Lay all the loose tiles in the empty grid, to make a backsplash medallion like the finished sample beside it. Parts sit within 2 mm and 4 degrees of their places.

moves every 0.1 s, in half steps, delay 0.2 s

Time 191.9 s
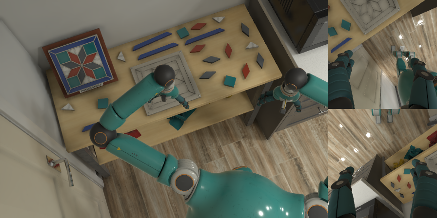C569 R589837377500600501403500526126t500425646i512574647m488574647e650792335 L482836382500600500597500474126t500575645i512426647m488426647e426805340

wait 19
R500508500e504524511 L501508502
R501524502498500501500e507562530 L501522502498500501500e501526511
R502544504e507596542 L499540503e501550515
R502552504e505608543 L499550503498500501500e500562513
R500554500e501606540 L500554500e498562508
R497548499500500500500e498592533 L499548498e497556504
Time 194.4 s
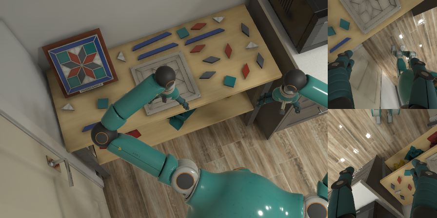C569 R589844378500600500404500526126t500425646i512574647m488574647e651810343 L482842382499600498597501474126t500575645i512426647m488426647e427814342

R499542498e496578527 L499542498e497550504
R499536498e494566522 L500538500e499544503
R499532498e494558519 L500534500502500499500e499540503
R499530498502500499500e496546514 L499530498e500538500
R499524498e498534508 L501524497e501534502
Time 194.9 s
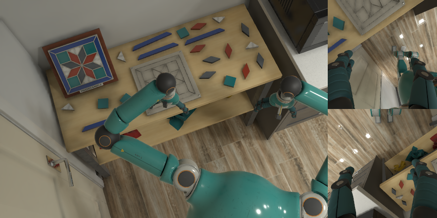C569 R589856377500600500404500526126t500425646i512574647m488574647e651831350 L482855382499600499597501474126t500575645i512426647m488426647e426828343

Re497518504 Le504524503
Le504496486
L500500500500500500500
hold
L502498499
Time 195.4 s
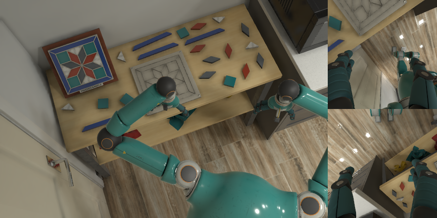C569 R589860377500600501404500526126t500425646i512574647m488574647e650836351 L482859382500600499597500475126t500575645i512426647m488426647e426832343

R502502499t500502500i500498500m500498500
R511500494t500511500i500489500m500489500e514490488 L500500500
R525498487t500512500i500488500m500488500e528482476
R548494476t500511499i500489499m500489499e551468452
R569492464498500501500t500508499i500490499m500490499e568460429
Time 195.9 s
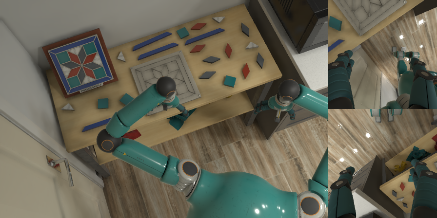C569 R591860376500600501404500526118t500431646i512567647m488567647e653834349 L482858382500600499597500474126t500575645i512426647m488426647e427831342

R589490454t500506500i500489500m500489500e579452402
R601490447t500506500i500488500m500488500e578460389
R603490446t500506500i500487499m500487499e570480394
R594490451t500507500i500488495m500488495
R576492461t500508500i500488489m500488489
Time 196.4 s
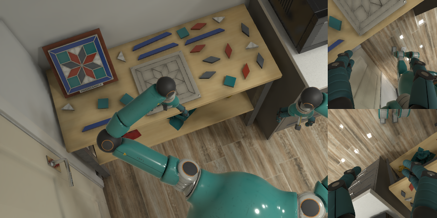C569 R612857365500600500403500526089t500444646i512550647m488550647e673824324 L482858381500600499597500474126t500575645i512426647m488426647e427831342

R557494471t500508500i500487485m500487485
R534496484t500509497i500490489m500490489
R517498493t500509492i500497494m500497494
R505500497t500510489i500498498m500498498
Rt500512486
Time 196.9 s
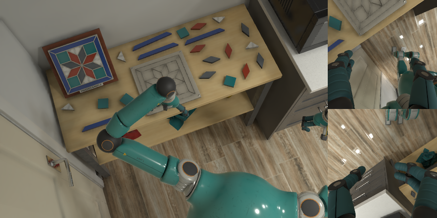C569 R628856357500600500403500526058t500456644i512531632m488531632e680827312 L482858381500600500597500474126t500575645i512426647m488426647e427831342

R500500500t500510496i500496499m500496499
Rt500497504i500499500m500499500
Rt500498501
Rt500501495
B505500504
